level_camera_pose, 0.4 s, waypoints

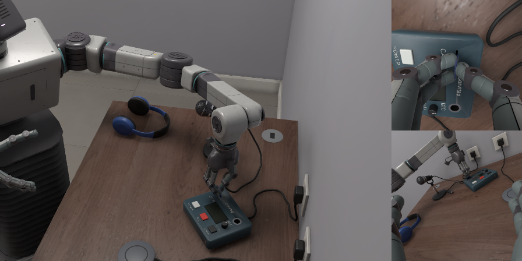R -398 850 957, 98 7 16, 12 40 -91, 126, tips 0 -75 146, 12 74 147, -12 74 147. L 94 1011 1035, -4 100 -2, 89 5 45, 0, tips 0 6 144, 12 -7 146, -12 -7 146. Camera 1088, 2 61 79, 100 -3 0
R401712489598507516512540409126t500500500i500500500m500500500 L524753509496600498589505545000t500500500i500500500m500500500

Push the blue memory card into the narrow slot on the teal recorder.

L524754509496600498589505545000t500477486i500518491m500518491
